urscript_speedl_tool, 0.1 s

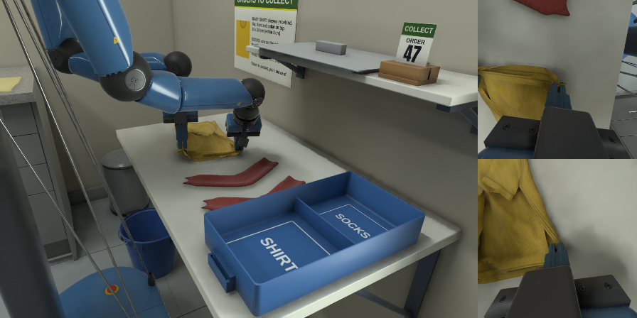R 5 409 935, -12 86 49, 98 4 17, 3. L -161 387 891, 0 100 1, -99 0 -15, 3. Base. Camera 1257, 1 44 90, 100 -1 0

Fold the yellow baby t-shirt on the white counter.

speedl(in_tool([0.000, 0.000, 0.000, 0.00, 0.00, 0.00]), a=5) # right
rq_move(252) # right
speedl(in_tool([0.007, -0.027, 0.019, 0.00, 0.00, 0.00]), a=5) # left
rq_move(247) # left
set_base([0.000, 0.000, 0.00])
